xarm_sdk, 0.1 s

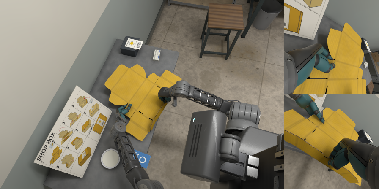R 393 -364 855, -11 2 -99, 97 -21 -12, 0, tips 15 38 123, 21 50 123, 4 50 121, -12 50 120. L 591 -272 845, -38 -87 -31, -83 17 53, 0, tips 19 -45 122, 20 -60 126, 4 -50 122, -12 -52 122. Base. Camera 273 132 1973, 22 -40 -89, -94 -34 -8
right.set_servo_cartesian([393.5, -364.2, 854.9, -173.4, 0.0, 78.1])
right.set_gripper_position(0)
right.move_thumb(15.3, 38.3, 123.2)
right.move_index(20.5, 49.7, 122.5)
right.move_middle(4.4, 50.5, 121.0)
right.move_ring(-12.1, 50.1, 120.4)
left.set_servo_cartesian([591.4, -271.7, 844.8, 120.5, -51.7, -48.3])
left.set_gripper_position(0)
left.move_thumb(19.0, -45.4, 121.9)
left.move_index(20.3, -59.7, 125.9)
left.move_middle(4.2, -50.3, 122.4)
left.move_ring(-12.1, -52.2, 121.5)
base.move(0.0, 0.0, 0.0)

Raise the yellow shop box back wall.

right.set_servo_cartesian([394.7, -363.8, 854.8, -173.4, 0.1, 78.0])
right.move_thumb(19.4, 67.8, 108.2)
right.move_index(19.5, 36.2, 115.5)
right.move_middle(4.6, 45.4, 118.2)
right.move_ring(-11.6, 45.6, 117.9)
left.set_servo_cartesian([591.4, -271.4, 845.0, 120.7, -52.0, -48.7])
left.move_thumb(11.3, -74.5, 104.5)
left.move_index(18.8, -28.0, 109.5)
left.move_middle(4.4, -47.2, 120.8)
left.move_ring(-12.1, -52.1, 121.6)
